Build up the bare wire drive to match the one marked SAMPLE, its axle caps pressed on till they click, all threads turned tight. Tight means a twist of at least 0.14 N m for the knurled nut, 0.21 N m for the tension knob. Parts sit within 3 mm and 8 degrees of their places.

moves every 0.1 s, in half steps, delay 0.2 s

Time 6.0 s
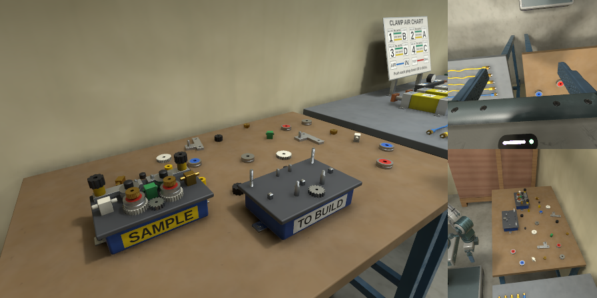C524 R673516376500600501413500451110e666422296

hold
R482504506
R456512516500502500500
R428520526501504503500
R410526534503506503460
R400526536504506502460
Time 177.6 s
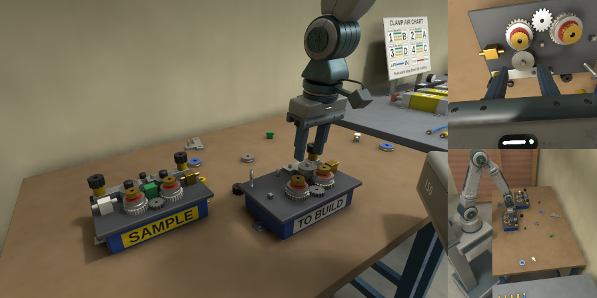C524 R542558379496600509408500461044e570424337

R486538609490578498500
R489576582493560501500
R494606545497534501500
R497612516
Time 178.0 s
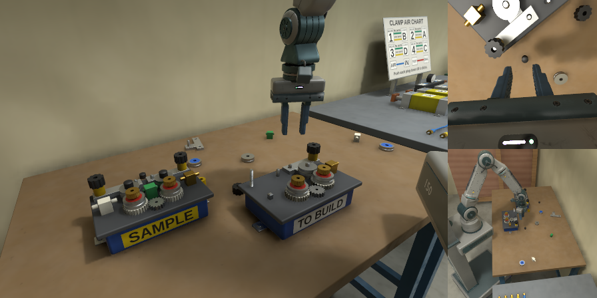C524 R540560401501600501401500516031e557435350

R498592499
R500560496
R499528497
R501508498
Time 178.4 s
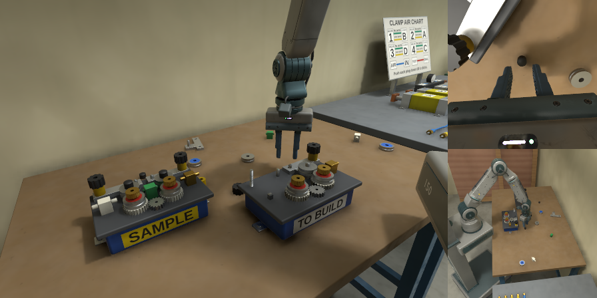C524 R539580405501600501403500526031e550446361

hold
hold
hold
R500516500
R501528498498500499500
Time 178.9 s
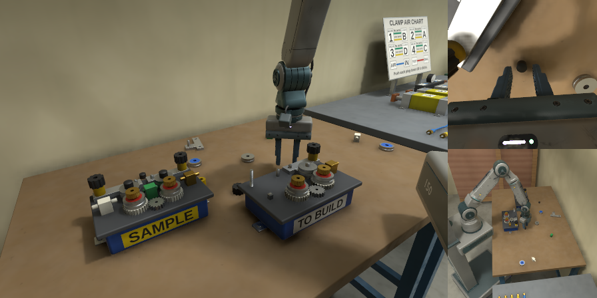C524 R539582405500600501403500525031e550446362

R503526499
R500514500
hold
hold
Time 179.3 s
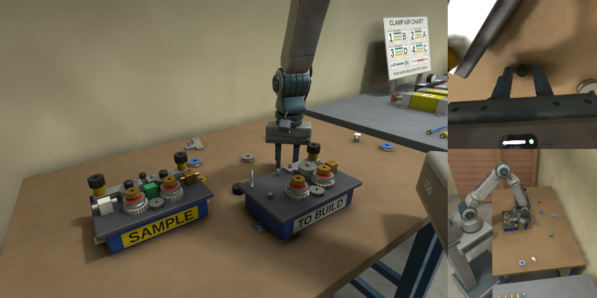C524 R539586405501600500403501525031e549449365

hold
R500500500500500500469
hold
hold
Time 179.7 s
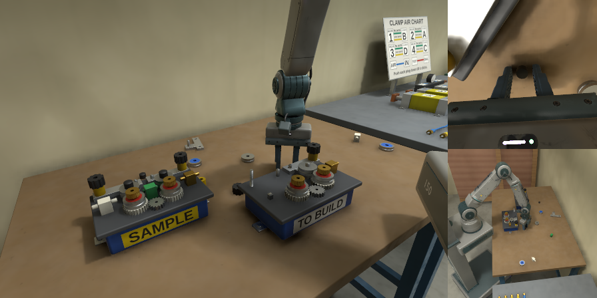C524 R539587405501600500403500525031e549450365

hold
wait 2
R502466501
R502432501
R500400500
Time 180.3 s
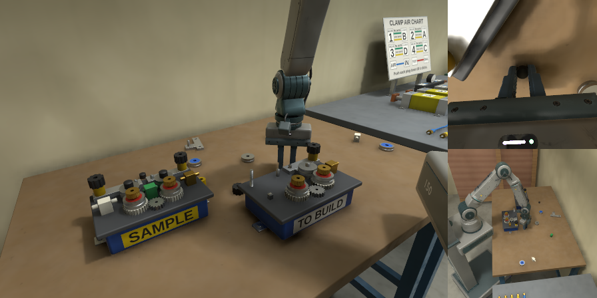C524 R539587405501600500403501525017e549448364

R500392496500500500500
R504394476
R509410447
R512444416
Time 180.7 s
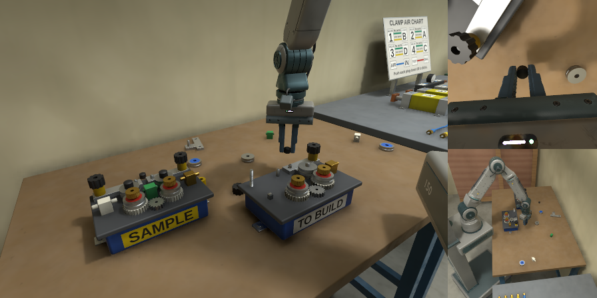C524 R539566404500600501403500525017e556436351

R514480395
R516500385
R515508391
R511518427
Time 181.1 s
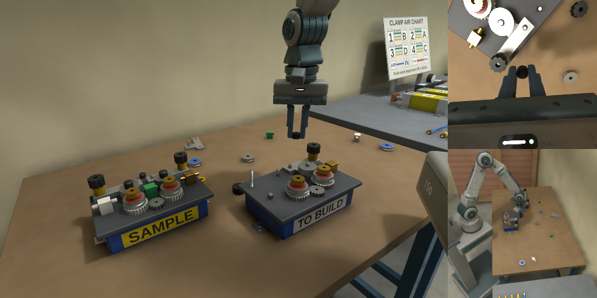C524 R541557386500600501403500525017e564426337

R505530467
R500524494
hold
hold
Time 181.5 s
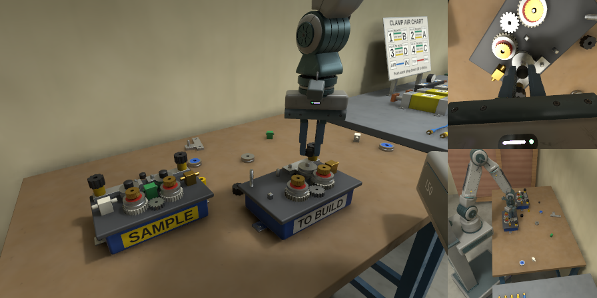C524 R543561374500600501403500525017e564426335

hold
hold
R500508500
R500516500
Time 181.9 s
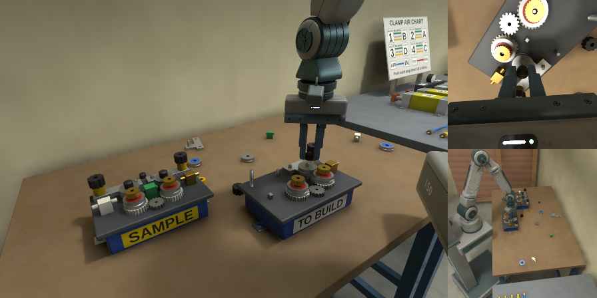C524 R543561374500600500403500525017e564426335

R500522500
R500522500
R500522500
R500522500
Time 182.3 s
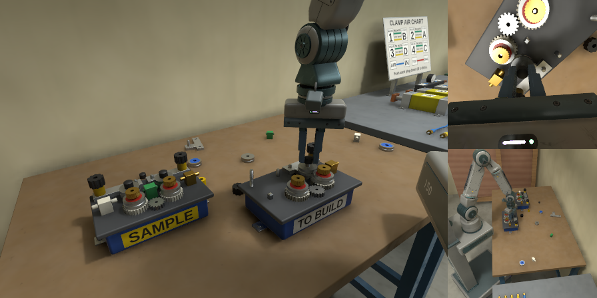C524 R543565374500600501403500525017e561428337

hold
hold
hold
R503504499
